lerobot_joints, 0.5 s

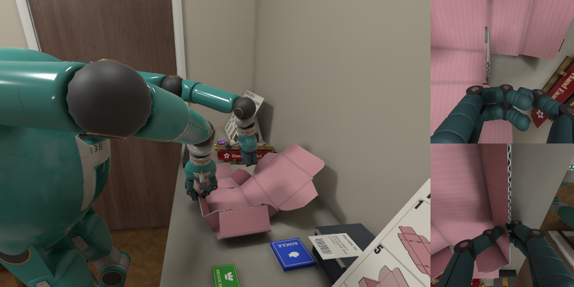R joints 90 46 -95 100 95 -51 -117, 431 -41 43, -2 30 -95, -100 -9 0, 0, tips 0 -7 144, 12 5 147, -12 9 147. L joints 90 20 -79 46 75 -83 -35, 613 88 68, 14 21 -97, -17 97 18, 0, tips 0 31 129, 12 21 97, -12 21 93. Torso joints 481. Base. Camera 430 -647 425, 8 94 -33, 100 -9 -2
{"right_j1.pos": 90.0, "right_j2.pos": 46.4, "right_j3.pos": -94.6, "right_j4.pos": 100.1, "right_j5.pos": 94.9, "right_j6.pos": -50.6, "right_j7.pos": -116.6, "right_grip.pos": 0, "right_thumb_x.pos": 0.0, "right_thumb_y.pos": -7.0, "right_thumb_z.pos": 144.0, "right_index_x.pos": 11.5, "right_index_y.pos": 4.9, "right_index_z.pos": 146.7, "right_middle_x.pos": -11.5, "right_middle_y.pos": 8.7, "right_middle_z.pos": 146.6, "left_j1.pos": 90.1, "left_j2.pos": 20.0, "left_j3.pos": -79.3, "left_j4.pos": 46.4, "left_j5.pos": 75.0, "left_j6.pos": -82.8, "left_j7.pos": -34.8, "left_grip.pos": 0, "left_thumb_x.pos": 0.0, "left_thumb_y.pos": 31.1, "left_thumb_z.pos": 129.3, "left_index_x.pos": 11.5, "left_index_y.pos": 21.0, "left_index_z.pos": 96.7, "left_middle_x.pos": -11.5, "left_middle_y.pos": 21.5, "left_middle_z.pos": 93.5, "t1.pos": 481.4, "forward.pos": 0.0, "left.pos": 0.0, "turn_left.pos": 0.0}

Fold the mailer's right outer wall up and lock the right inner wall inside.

{"right_j1.pos": 91.0, "right_j2.pos": 48.1, "right_j3.pos": -97.2, "right_j4.pos": 105.9, "right_j5.pos": 90.5, "right_j6.pos": -47.9, "right_j7.pos": -106.5, "right_grip.pos": 0, "right_thumb_x.pos": 0.0, "right_thumb_y.pos": 12.7, "right_thumb_z.pos": 134.0, "right_index_x.pos": 11.5, "right_index_y.pos": -18.5, "right_index_z.pos": 132.7, "right_middle_x.pos": -11.5, "right_middle_y.pos": -23.9, "right_middle_z.pos": 124.8, "left_j1.pos": 89.6, "left_j2.pos": 19.3, "left_j3.pos": -79.6, "left_j4.pos": 48.5, "left_j5.pos": 74.1, "left_j6.pos": -81.7, "left_j7.pos": -36.8, "left_grip.pos": 0, "left_thumb_x.pos": 0.0, "left_thumb_y.pos": 30.8, "left_thumb_z.pos": 129.7, "left_index_x.pos": 11.5, "left_index_y.pos": 21.3, "left_index_z.pos": 96.8, "left_middle_x.pos": -11.5, "left_middle_y.pos": 21.2, "left_middle_z.pos": 93.9, "t1.pos": 481.5, "forward.pos": 0.0, "left.pos": -0.1, "turn_left.pos": 0.0}
